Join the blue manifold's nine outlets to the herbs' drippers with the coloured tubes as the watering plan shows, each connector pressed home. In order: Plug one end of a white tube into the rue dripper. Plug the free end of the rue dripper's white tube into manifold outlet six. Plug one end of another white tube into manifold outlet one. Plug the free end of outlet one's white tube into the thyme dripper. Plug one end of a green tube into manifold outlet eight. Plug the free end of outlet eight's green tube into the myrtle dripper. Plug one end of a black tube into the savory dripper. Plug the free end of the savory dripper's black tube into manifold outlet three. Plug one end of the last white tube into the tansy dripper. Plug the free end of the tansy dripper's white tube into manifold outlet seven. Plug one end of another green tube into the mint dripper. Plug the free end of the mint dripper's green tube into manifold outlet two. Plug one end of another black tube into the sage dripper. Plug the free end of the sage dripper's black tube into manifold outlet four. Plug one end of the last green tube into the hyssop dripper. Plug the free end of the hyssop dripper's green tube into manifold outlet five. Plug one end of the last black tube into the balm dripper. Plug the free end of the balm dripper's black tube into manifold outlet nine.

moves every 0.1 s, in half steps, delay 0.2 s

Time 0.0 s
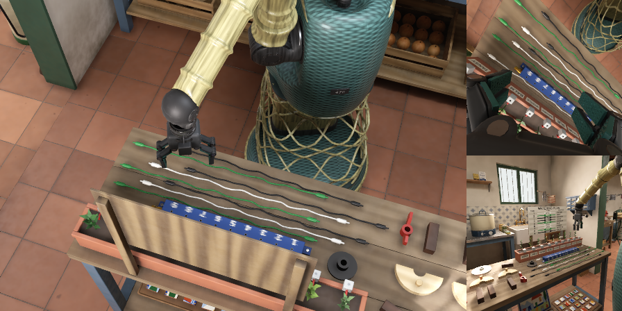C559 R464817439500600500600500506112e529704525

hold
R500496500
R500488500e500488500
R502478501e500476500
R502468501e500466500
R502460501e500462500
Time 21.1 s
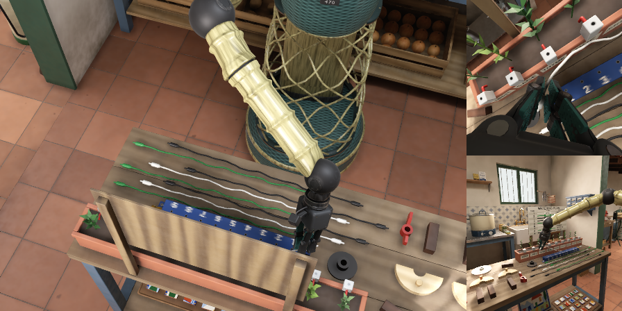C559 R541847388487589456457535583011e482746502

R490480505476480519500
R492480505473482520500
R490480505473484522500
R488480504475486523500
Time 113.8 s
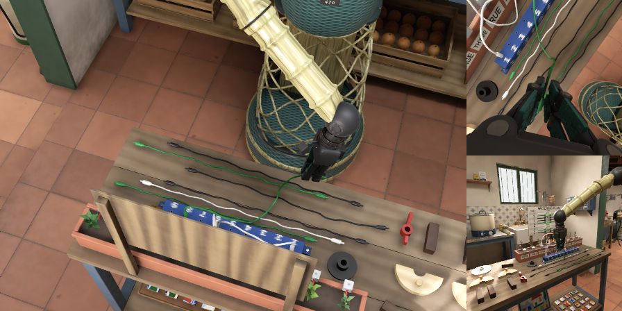C559 R544837439474596487497512599011e486714515

R413496523491472524500
R415496522490472526500
R417494523488472526500
R422494522487472523500
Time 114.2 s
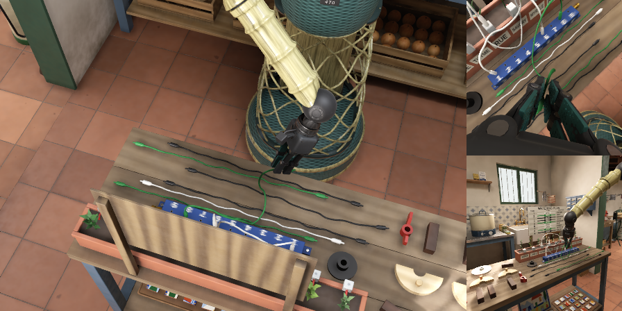C559 R527836443463589476476516596011e482708521

R422496522487474523500
R424496521485474524500
R425496519485474524500
R427494520483476524500
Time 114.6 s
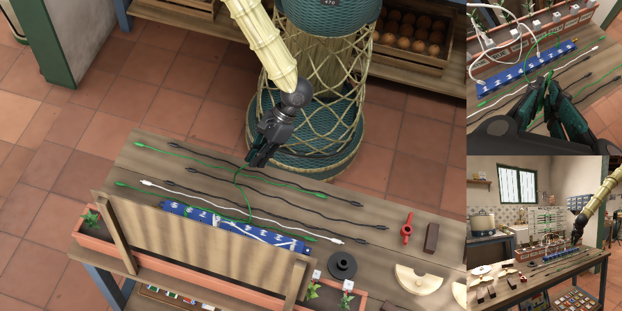C559 R507835449454577456451519585011e477699530

R428494516481478523500
R430494504481478523500
R438496490481478523500e453520511
R450496469481478523500e437544503
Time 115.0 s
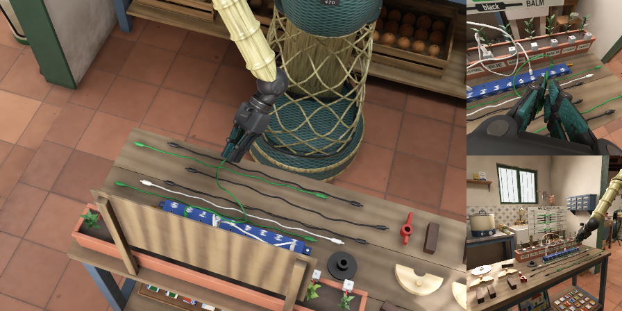C559 R491833451452562438433520572011e469699536

R461496450478478524500e439558493
R469496440478480524500e443568488
R477496436476480525500e460562481
R478494437476480525500
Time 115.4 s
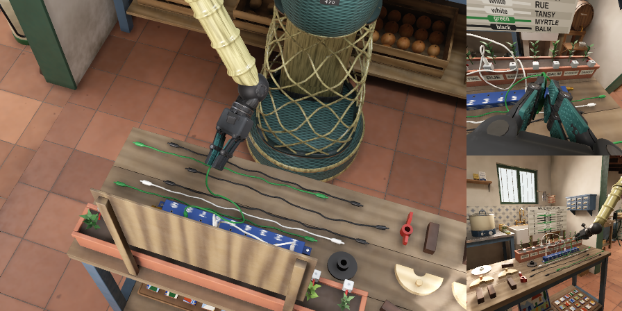C559 R481832442454543423419516557011e457710535

R479494435476482525500
R481496436476482525500e491550473
R478496432478482526500e473562480
R471498423479486522500
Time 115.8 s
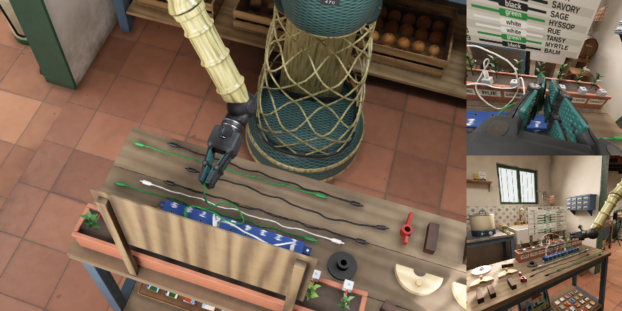C559 R476831428460520411410508543011e454720529

R469500416483488517500
R475508418491494512500
R477512430e517530472
R483514453500500500500e514522480
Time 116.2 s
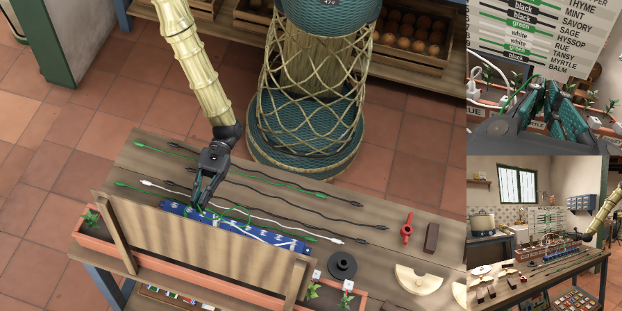C559 R470832410466504406406500534011e453731524

R489512471
R495510483
R499506491
hold
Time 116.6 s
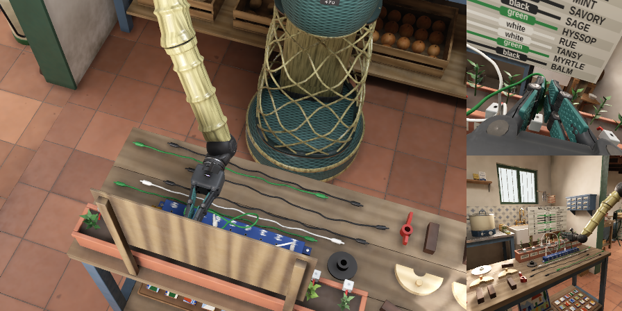C559 R467835403466504406406500534011e455735520

R500498500
hold
hold
hold
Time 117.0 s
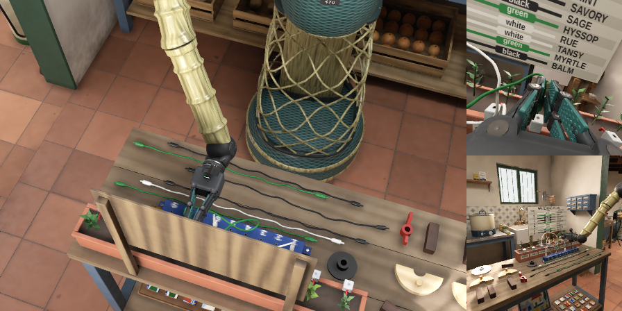C559 R467835402466504406406500534011e455735520

R496506501
R490510498
R492512499
R498512499
R502514501
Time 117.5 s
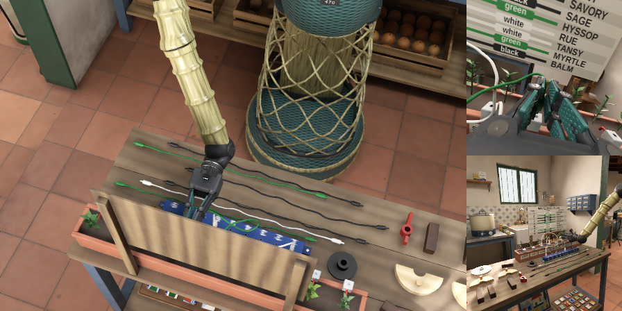C559 R466837402466504406406500534011e454736520

R502514501
R500510500
hold
hold
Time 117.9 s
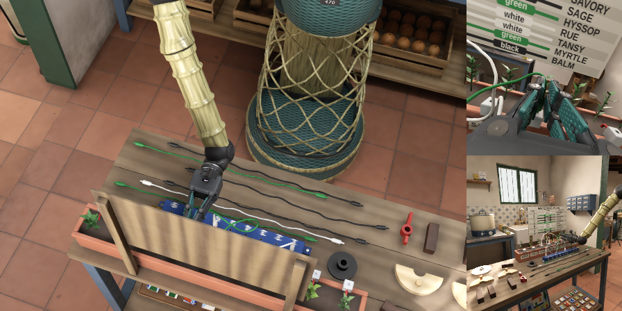C559 R466839402466504406406500534011e454739519

hold
hold
hold
R500510500
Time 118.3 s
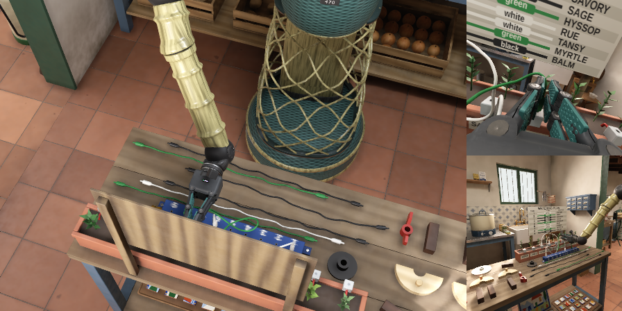C559 R466840402466504406406500534011e454739519

R500516500
R500522500
R500526500
hold
